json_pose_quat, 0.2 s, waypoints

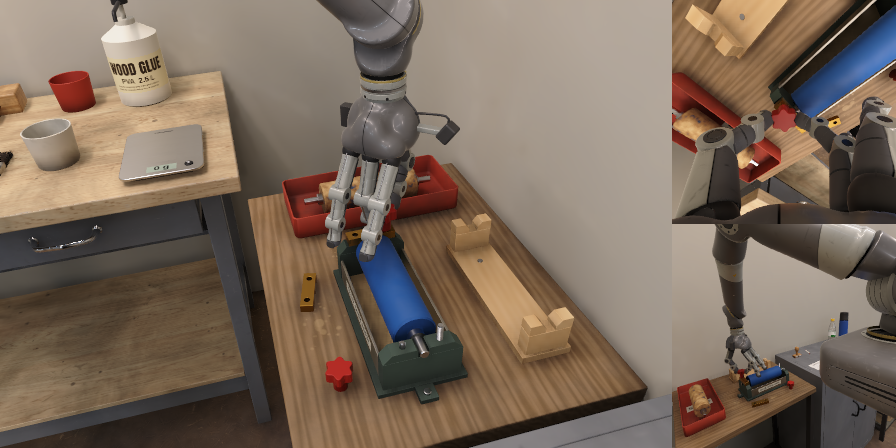R 625 132 124, 0 0 -100, -76 -65 0, 27, tips 0 -26 175, 30 108 170, 0 24 177, -30 95 176. Base. Camera 389 -478 564, 21 79 -58, 95 -30 -7
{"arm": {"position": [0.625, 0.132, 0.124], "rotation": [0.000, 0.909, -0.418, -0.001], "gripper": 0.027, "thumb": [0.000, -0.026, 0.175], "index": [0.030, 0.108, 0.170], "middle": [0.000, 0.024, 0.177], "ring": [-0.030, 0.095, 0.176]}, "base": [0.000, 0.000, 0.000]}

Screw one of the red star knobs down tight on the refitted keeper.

{"arm": {"position": [0.625, 0.132, 0.126], "rotation": [0.000, 0.804, -0.594, -0.001], "gripper": 0.012, "thumb": [0.000, -0.004, 0.167], "middle": [0.000, -0.009, 0.162]}}
